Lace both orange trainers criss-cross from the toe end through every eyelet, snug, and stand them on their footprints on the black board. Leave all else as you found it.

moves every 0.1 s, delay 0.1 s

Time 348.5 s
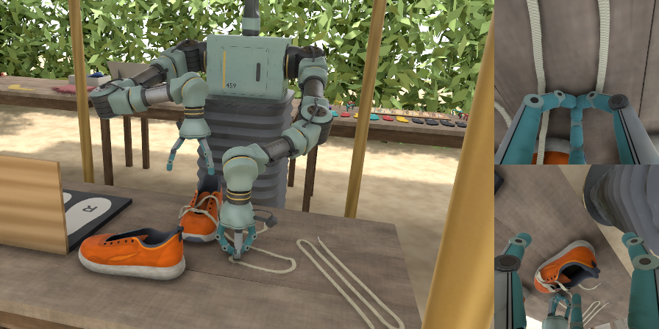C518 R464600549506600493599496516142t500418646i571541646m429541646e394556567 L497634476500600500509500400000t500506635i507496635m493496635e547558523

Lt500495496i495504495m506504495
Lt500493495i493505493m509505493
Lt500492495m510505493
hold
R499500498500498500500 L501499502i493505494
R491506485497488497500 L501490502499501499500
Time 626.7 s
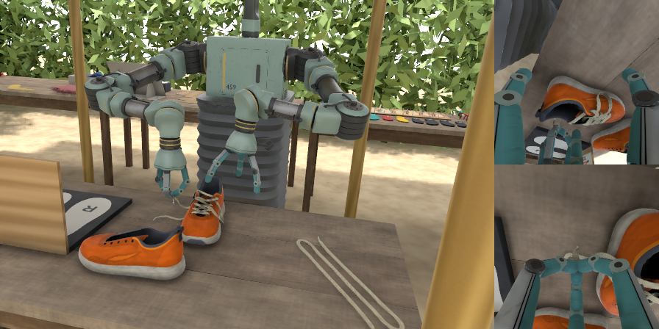C518 R447615528500600500583500444000t500494634i507504635m494503635e389550568 L494605532485599494578508438142t500582646i571459647m429458646e571553523

R510431484500495500500
R509432485500495500500e510456485
R507436487500496500500
R502446491500496500500
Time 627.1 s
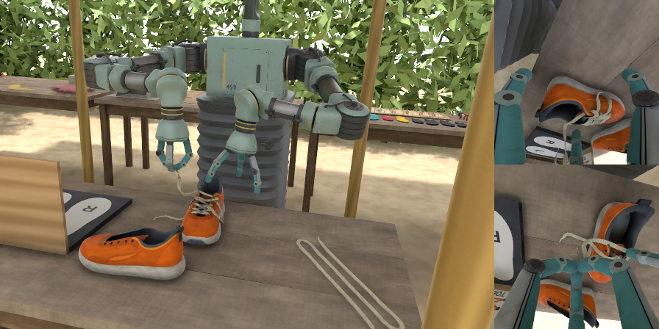C518 R450593523500600500586500448000t500494634i507504635m494503635e391534562 L494605532485599494578508438142t500582646i571459647m429458646e571553523

R497458495500496500500
R496474499
R497486500500498500500
hold
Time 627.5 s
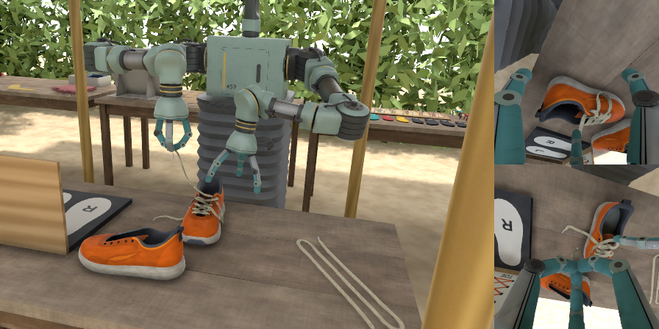C518 R450579521500600500588500452000t500494634i507504635m494503635e392523561 L494605532485599494578508438142t500582646i571459647m429458646e571553523

hold
hold
hold
hold
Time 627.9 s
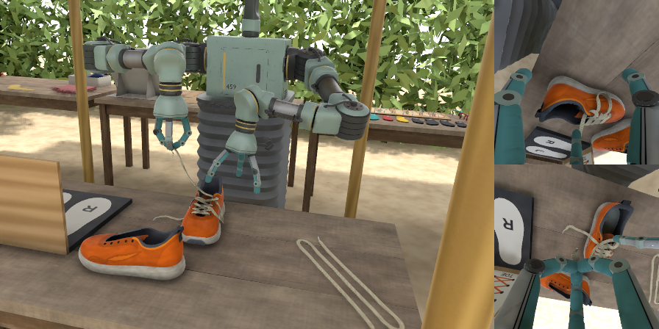C518 R450579521500600500588500453000t500494634i507504635m494503635e392522561 L494605532485599494578508438142t500582646i571459647m429458646e571553523

hold
hold
hold
L500513501
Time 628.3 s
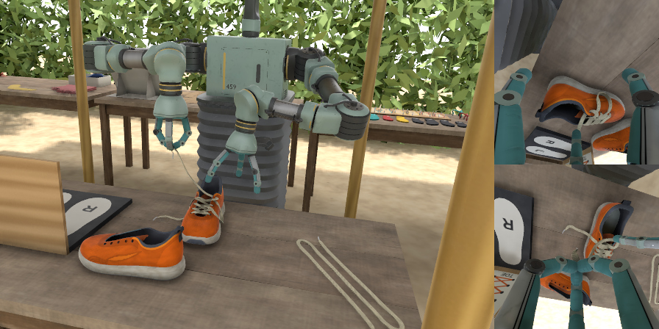C518 R450579521500600500588500453000t500494634i507504635m494503635e392522561 L494605532485599494578508438142t500582646i571459647m429458646e571553523

L500527500
L500534501
L500530501
L500524501e501524510
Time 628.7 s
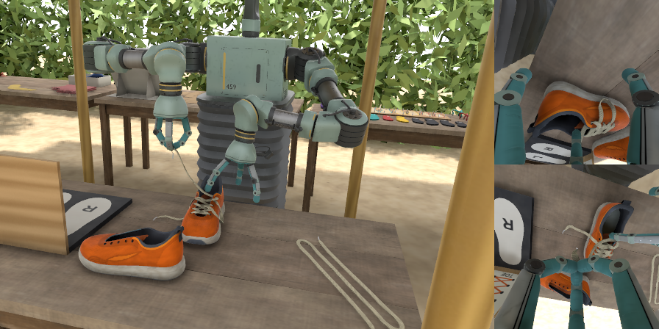C518 R450579521500600500588500453000t500494634i507504635m494503635e392522561 L494613532486599494578508438142t500582646i571459647m429458646e572559525

L500522501
L500522501m500501500
L501521501
L501517501
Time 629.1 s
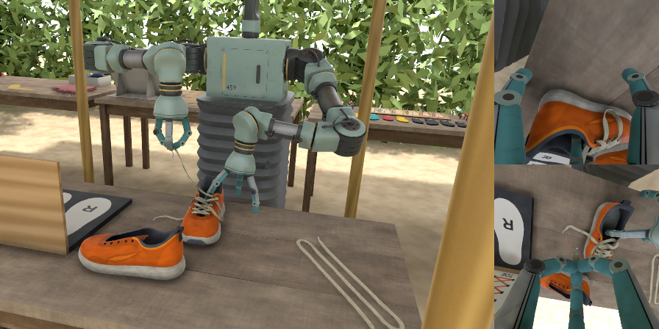C518 R450579521500600500588500453000t500494634i507504635m494503635e392522561 L494621532485599494578508438142t500582646i571459647m429458646e572566528

L501512501
L500506500
L500503501
L500501501m501502501
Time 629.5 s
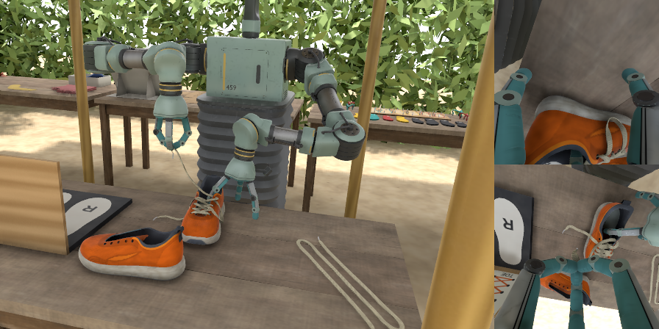C518 R450579521500600500588500453000t500494634i507504635m494503635e392522561 L494625532485599494578508438142t500582646i571459647m429458646e573570530

L500501501
hold
L500502500m501502501
hold
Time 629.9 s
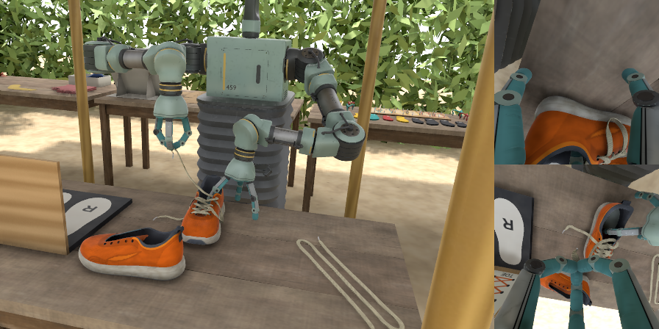C518 R450579521500600500588500453000t500494634i507504635m494503635e392522561 L494626532485599494578508438142t500582646i571459647m428458646e573570530

L501503501
L501503501m502503501
hold
L500503500m503503502
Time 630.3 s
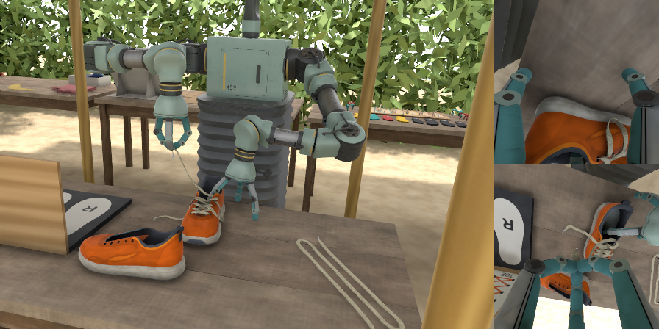C518 R450579521500600500588500453000t500494634i507504635m494503635e392522561 L494626532484598494578509438142t500582646i571459647m428458646e573571531

hold
R500499501 Lm503504502
Lm503504502
Lm504504502
hold
R499498501
R497496501
R496495501 Lm504504503
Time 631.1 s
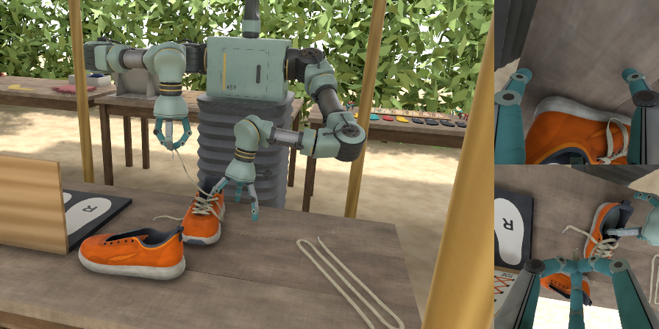C518 R449579521500600500588500453000t500494634i507504635m494503635e392522561 L494626532483598493578509437142t500582646i571459647m428458646e574571531

R496494501
R497494501
R497494501 Lm504505502
R496494501
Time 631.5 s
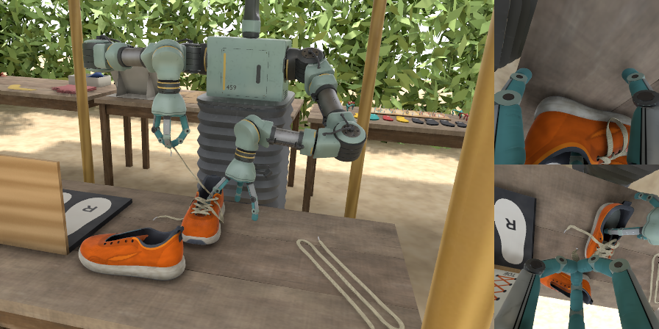C518 R448577521500600500588500453000t500494634i507504635m494503635e391521562 L494626532483598493578509437142t500582646i571459647m428458647e574571531

R496494501 Lm504505502
R496494501
R497494501 Lm505505502
R497495501
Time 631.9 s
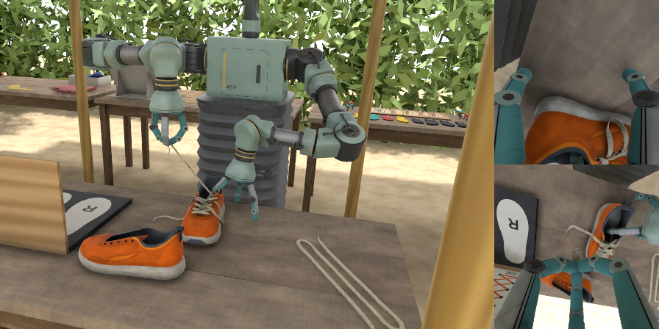C518 R447576521500600500588500453000t500494634i507504635m494503635e390520563 L494626532483598493577509437142t500582646i571459647m428459646e574571531

R496495501
R496495501 Lm505505503
R496494501
R497494501
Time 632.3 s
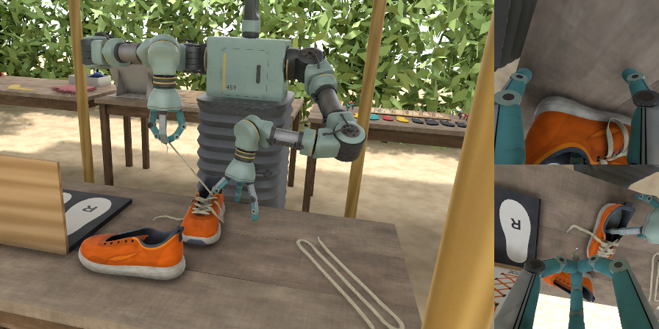C518 R445574521500600500588500453000t500494634i507504635m494503635e390519563 L494626532483598493577509437142t500582646i571459647m428459646e574571531

R497494500
R497494500
R496494501
R496494501
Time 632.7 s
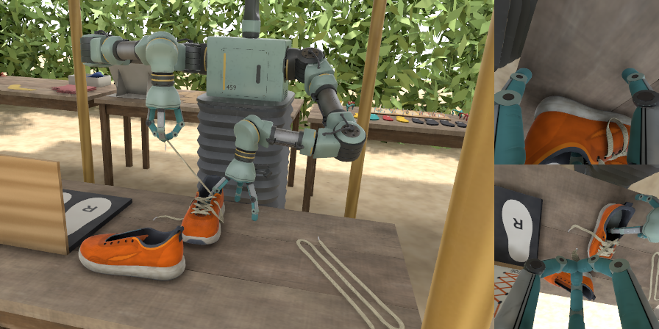C518 R444573521500600500588500453000t500494634i507504635m494503635e389518564 L494626532483598493577509437142t500582646i571459647m428459646e574571531

R496494501 Lm506505503
R496494501i491494493
R501500501t500506495 L500499501500500500500
hold
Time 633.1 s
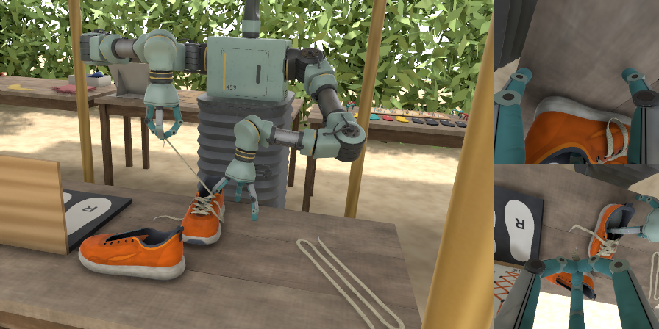C518 R443571521500600500588500453000t500494634i507505635m494504635e388517565 L494626532483598493577509437142t500582646i571459647m429459646e574571531

hold
hold
hold
hold
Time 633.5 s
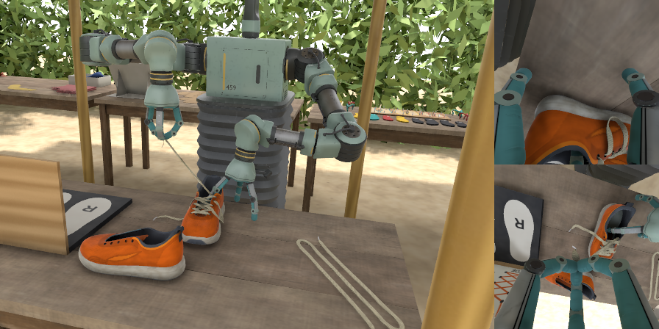C518 R444572521500600500588500453000t500494634i507504635m494503635e389517564 L494626532482598493577510437142t500582646i571459647m430460647e574571531

hold
Lm504503502
Lm503503502
L501497501
L501484501
R504498502 L501470501m503502501
R519494505 L501458500
R536490509500499500500 L501454501m502501500
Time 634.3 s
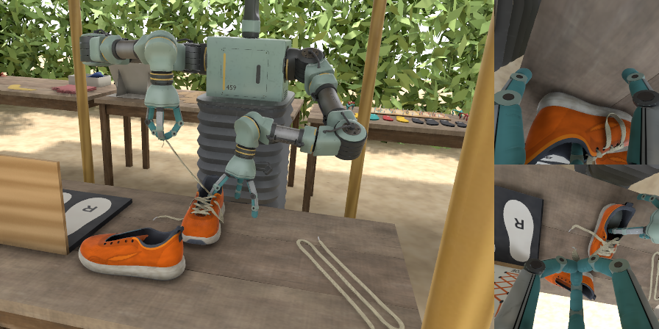C518 R444572521500600500588500453000t500494634i507504635m494503635e389517564 L494622532483598493577509437142t500582646i571459647m431461648e574568529

R549487512500498500500 L501453501m501500500
R553487513500498500500 L504456501m498498499
R552490514500498500500 L515466497500500499500m497497499e511473493
R549496516500498500500 L527478494m497498499e525485502
